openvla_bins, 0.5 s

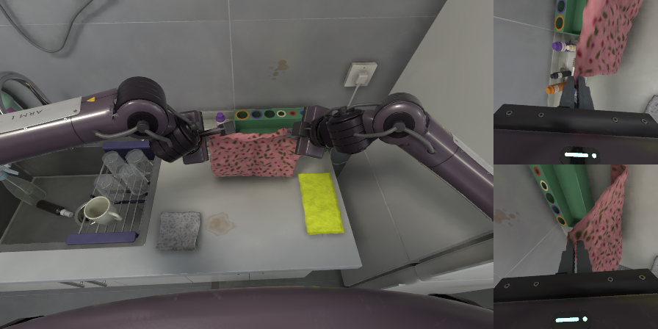R 119 -82 621, -32 -11 94, -20 98 4, 4. L -112 -71 615, 7 -13 99, 13 98 12, 4. Base. Camera 721, 0 -56 -83

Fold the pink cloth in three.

130 174 137 120 126 124 12 130 174 136 118 129 129 13 128 128 128
